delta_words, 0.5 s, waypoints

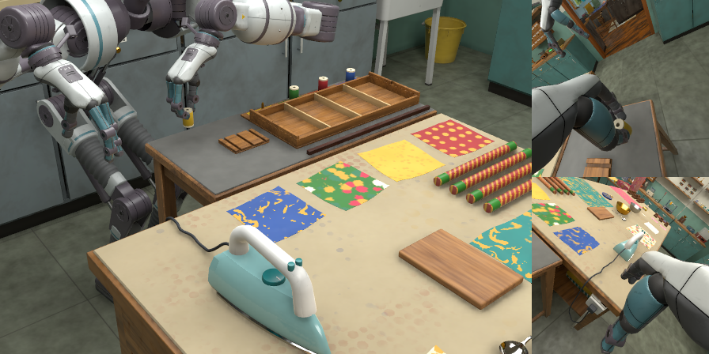R -356 620 1189, 0 100 0, 80 0 -60, 119, tips 21 -14 152, 30 130 154, 6 130 155. L -205 719 1557, 0 100 0, 53 0 85, 19, tips 22 -37 153, 29 -76 155, 6 -78 154. Base. Camera 808, 0 51 86, 100 0 0

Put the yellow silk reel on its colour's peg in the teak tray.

R right 0 L right 71 up 15 away 59 tipaway 0 close 15t500492498i500505499m500503499
